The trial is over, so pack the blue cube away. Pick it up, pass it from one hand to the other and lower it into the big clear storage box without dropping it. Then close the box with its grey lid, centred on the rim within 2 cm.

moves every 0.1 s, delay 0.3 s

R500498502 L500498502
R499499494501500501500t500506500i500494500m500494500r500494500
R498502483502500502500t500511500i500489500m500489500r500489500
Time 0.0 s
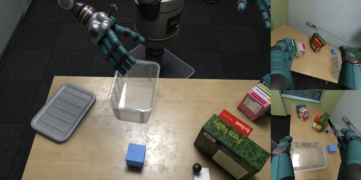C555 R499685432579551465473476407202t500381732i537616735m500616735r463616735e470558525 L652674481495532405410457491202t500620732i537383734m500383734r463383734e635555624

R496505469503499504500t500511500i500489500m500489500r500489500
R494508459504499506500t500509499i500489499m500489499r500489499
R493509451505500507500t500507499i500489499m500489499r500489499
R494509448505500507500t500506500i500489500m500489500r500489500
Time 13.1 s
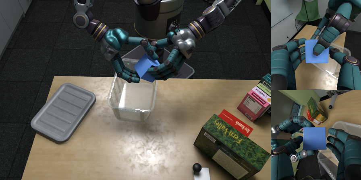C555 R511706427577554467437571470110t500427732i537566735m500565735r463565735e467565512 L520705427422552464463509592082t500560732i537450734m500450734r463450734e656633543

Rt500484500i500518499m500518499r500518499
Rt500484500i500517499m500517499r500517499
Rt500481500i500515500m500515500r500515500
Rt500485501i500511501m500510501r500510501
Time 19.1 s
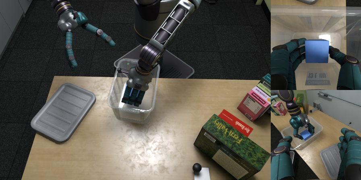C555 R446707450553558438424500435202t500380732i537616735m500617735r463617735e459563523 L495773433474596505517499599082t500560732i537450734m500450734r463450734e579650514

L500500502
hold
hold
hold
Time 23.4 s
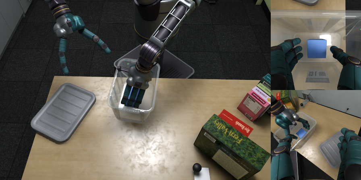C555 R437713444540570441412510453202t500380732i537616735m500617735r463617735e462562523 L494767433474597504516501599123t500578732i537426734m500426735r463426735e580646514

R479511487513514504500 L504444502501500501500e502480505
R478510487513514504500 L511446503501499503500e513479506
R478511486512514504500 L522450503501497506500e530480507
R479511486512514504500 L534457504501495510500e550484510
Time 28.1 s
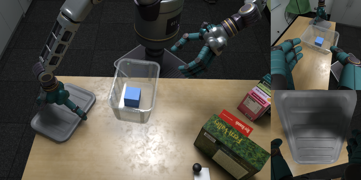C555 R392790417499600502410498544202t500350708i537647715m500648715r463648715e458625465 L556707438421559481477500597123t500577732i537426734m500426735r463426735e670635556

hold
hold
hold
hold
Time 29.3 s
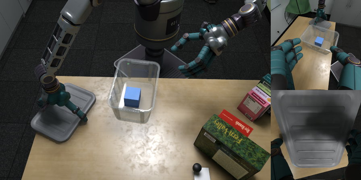C555 R393793417498600501410498545202t500354713i537642717m500643717r463643717e458627464 L556707438421559481477500597123t500577732i537426734m500426735r463426735e670635556

R500500502t500524510i500488506m500490504r500490504
Ri500486507m500487506r500487506
Rt500523510i500486507m500487506r500486506
hold
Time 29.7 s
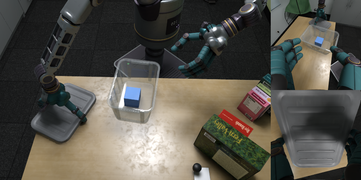C555 R393793417499600500410499544202t500358717i537642718m500642718r463642718e458627464 L557707438421559481477500597123t500577732i537426734m500426735r463426735e670635556

Rt500523511
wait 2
R504492502
R508484503
R512473503500499500500
R515464504500498500500
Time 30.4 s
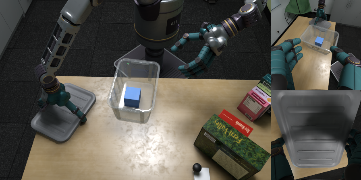C555 R393793417498600500410498544202t500358716i537641718m500641718r463641718e458627464 L556707438421559481477500597123t500577732i537426734m500426735r463426735e670635556

R519457505t500522511i500486507
R522452506500498499500
R524449505
R524448506501498499500
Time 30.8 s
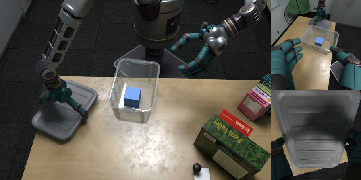C555 R397784418498600500410499543202t500358716i537641718m500641718r463641718e462618466 L556707438421559481477500597123t500577732i537426734m500426735r463426735e670635556

R525448505502498499500
R525448505502498498500
R528449505501498498500
R529451507501497498500
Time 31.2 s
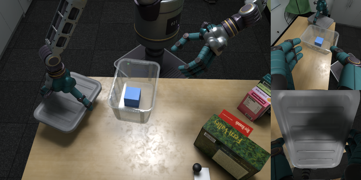C555 R407765420498600498409499541202t500358716i537640719m500640719r463640718e469599473 L556707438421559481477500597123t500577732i537426734m500426735r463426735e670635556

R534455508501497498500
R539460509502497498500t500521510m500488506r500487507
R545467510501496498500
R549474510501496499500
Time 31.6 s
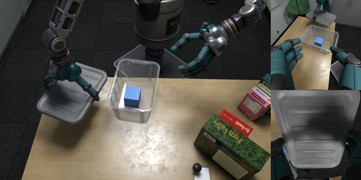C555 R418745422498600497408499539202t500358716i537640719m500640719r463640718e477583484 L556707438421559481477500597123t500577732i537426734m500426735r463426735e670635556

R552482512501496498500
R554488512501496498500
R554493512501495498500
R555495512501495498500
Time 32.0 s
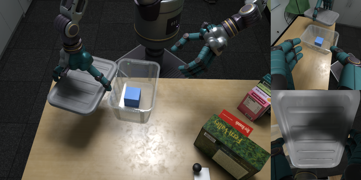C555 R435732426499600496406500534202t500358716i537640719m500640719r463640718e484569497 L556707438421559481477500597123t500577732i537426734m500426735r463426735e670635556

R555497512501495498500
R555497513500496498500
R553497513500496498500
R550497512500496498500
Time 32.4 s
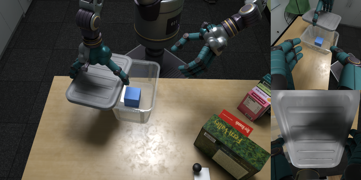C555 R457730430500600496404501528202t500358716i537640719m500640719r463640719e488562506 L556707438421559481477500597123t500577732i537426734m500426735r463426735e669635556

R545497511500496498500e503497504
R541497510500496498500e502498503
R534497509500497498500
R529497508500498498500
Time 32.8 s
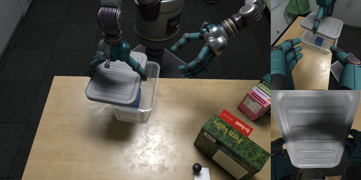C555 R479730434501600495403502523202t500358716i537640719m500640719r463640719e490558512 L556707438421559481477500597123t500577732i537426734m500426735r463426735e669635556

R524496506500498498500t500520510i500486507m500488506r500486507
R519497506
R511497504
R504497503
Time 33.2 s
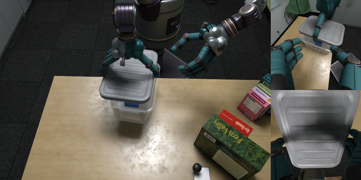C555 R494730437501600495402502519202t500358716i537640719m500640719r463640719e491557514 L556707438421559481477500597123t500577732i537426734m500426735r463426735e669635556

R500497502500499499500
hold
R500497501500500499500
hold
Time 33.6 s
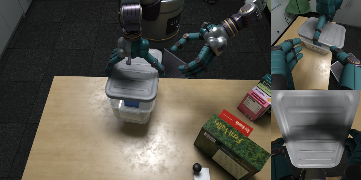C555 R499730438502600495402503518202t500358716i537640719m500640719r463640719e492557515 L557707438421559481477500597123t500577732i537426734m500426735r463426735e669635556

hold
R496506500
R493515499
R494522499500501500500
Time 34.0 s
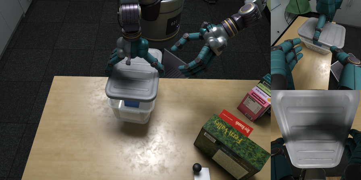C555 R499730438503600495402504517202t500358716i537640719m500640719r463640719e491557514 L556707438421559481477500597123t500577732i537426734m500426735r463426735e669635556

R497521500t500519510m500488506
R499516502
R499511502
R501507501
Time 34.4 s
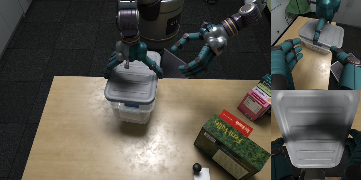C555 R497736437504600496402504518202t500357716i537640719m500640719r463640719e494559509 L557707438421559481477500597123t500577732i537426734m500426735r463426735e669635556

R502504499
R504501496
R506500494
R507499493
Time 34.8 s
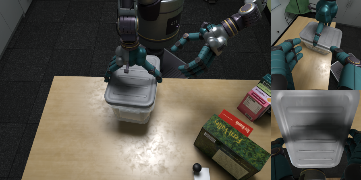C555 R497742437504600495402504518202t500357715i537639719m500639719r463639719e497562503 L556707438421559481477500597123t500577732i537426734m500426735r463426735e670635556

R506500494
R504502496501500501500
R502504499502500502500
R501506501502500503500
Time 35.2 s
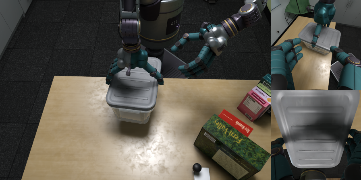C555 R499744435503600495402504518202t500357715i537639719m500639719r463639719e499563501 L556707438421559481477500597123t500577732i537426734m500426735r463426735e669635556

R500506502502500503500
R500506503502500502500
R499505503
hold
